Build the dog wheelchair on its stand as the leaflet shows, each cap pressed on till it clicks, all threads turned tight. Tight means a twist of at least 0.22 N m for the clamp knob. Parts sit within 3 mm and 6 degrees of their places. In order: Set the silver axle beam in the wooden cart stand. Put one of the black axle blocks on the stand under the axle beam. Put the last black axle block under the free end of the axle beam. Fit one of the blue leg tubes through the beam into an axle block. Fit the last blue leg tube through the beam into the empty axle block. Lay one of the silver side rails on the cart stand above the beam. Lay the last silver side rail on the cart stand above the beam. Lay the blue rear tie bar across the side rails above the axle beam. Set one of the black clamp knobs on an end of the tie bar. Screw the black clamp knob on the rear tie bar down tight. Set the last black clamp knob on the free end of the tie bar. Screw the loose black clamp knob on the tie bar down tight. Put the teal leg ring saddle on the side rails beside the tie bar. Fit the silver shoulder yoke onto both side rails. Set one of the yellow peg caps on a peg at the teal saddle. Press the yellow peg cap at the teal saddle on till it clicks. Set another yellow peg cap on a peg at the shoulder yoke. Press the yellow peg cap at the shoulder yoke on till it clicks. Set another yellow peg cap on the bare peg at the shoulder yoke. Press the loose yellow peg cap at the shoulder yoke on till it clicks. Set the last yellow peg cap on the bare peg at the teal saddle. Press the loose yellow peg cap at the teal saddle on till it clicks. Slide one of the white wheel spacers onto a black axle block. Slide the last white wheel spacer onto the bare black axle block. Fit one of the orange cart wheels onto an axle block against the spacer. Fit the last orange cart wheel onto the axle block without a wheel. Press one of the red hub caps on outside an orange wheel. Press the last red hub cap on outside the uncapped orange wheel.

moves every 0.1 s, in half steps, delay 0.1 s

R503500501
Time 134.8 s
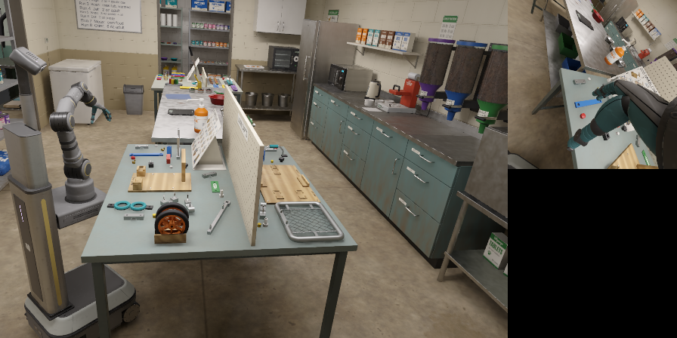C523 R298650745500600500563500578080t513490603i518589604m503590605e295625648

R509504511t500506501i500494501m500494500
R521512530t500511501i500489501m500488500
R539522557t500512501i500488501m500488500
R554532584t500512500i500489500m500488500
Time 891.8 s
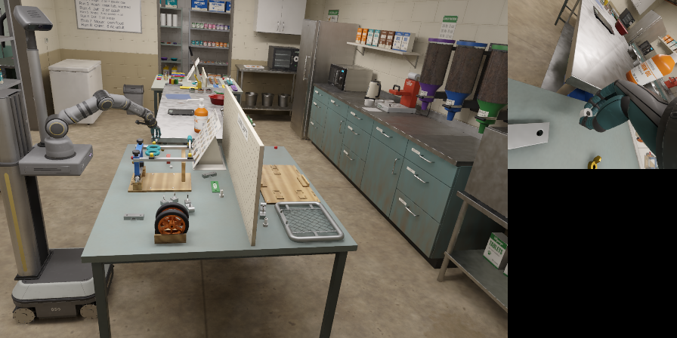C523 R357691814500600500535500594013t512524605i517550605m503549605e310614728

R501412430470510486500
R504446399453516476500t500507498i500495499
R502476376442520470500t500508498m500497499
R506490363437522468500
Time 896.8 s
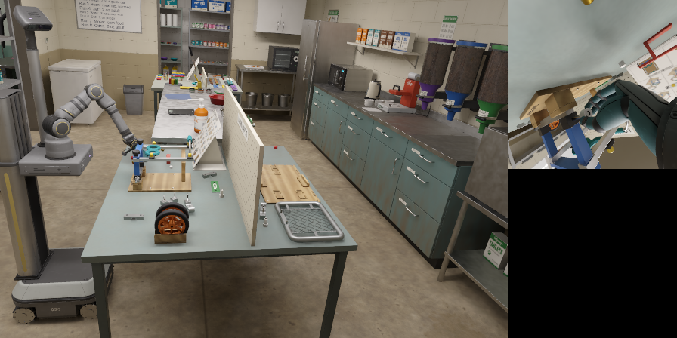C523 R364690711517499401589543515012t512524604i518550605m504549605e294610742

hold
hold
R503500481
R505500461
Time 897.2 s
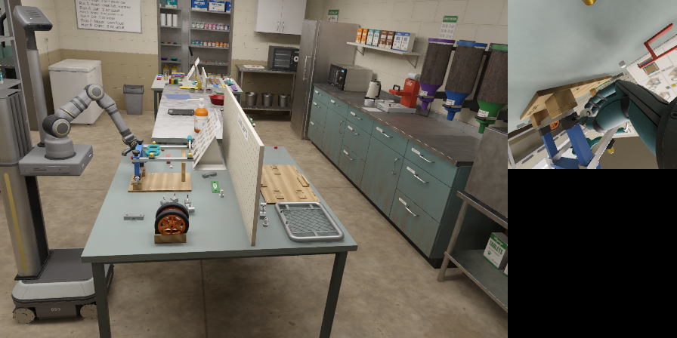C523 R364690711517499401589543515012t512524604i518550605m504549605e294610742

R508500447
R508500447
R506500463
hold
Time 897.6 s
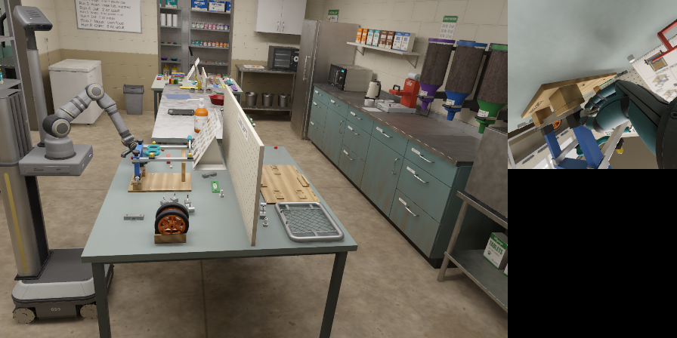C523 R365690703517499401589543515012t512524604i518550605m504549605e295609740

hold
hold
hold
hold
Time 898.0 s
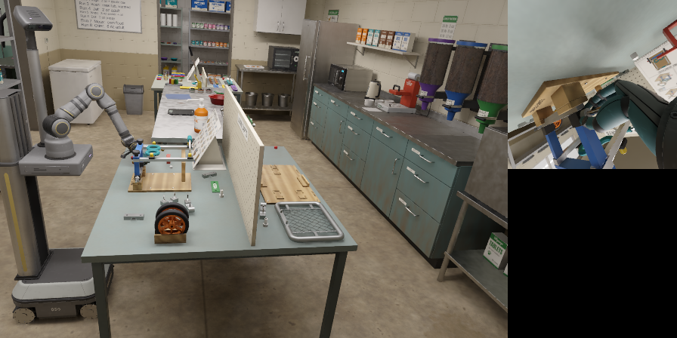C523 R366690702517499401589543515012t512524604i518550605m504549605e296609740

hold
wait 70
Rt500507498i500497499m500497499
Rt500503499i500499499m500499499
Rt500499500i500501500m500501500
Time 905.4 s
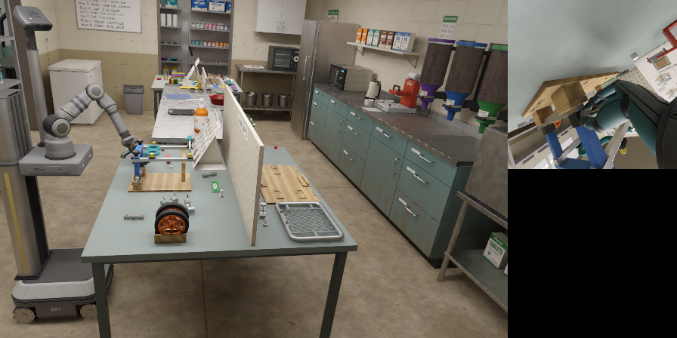C523 R366690702517499401589543515012t512524604i518550605m504549605e296609740

Rt500499500i500501500m500501500
Rt500498500i500502500m500502500
Rt500498500i500503500m500502500
Rt500496500i500506500m500505500
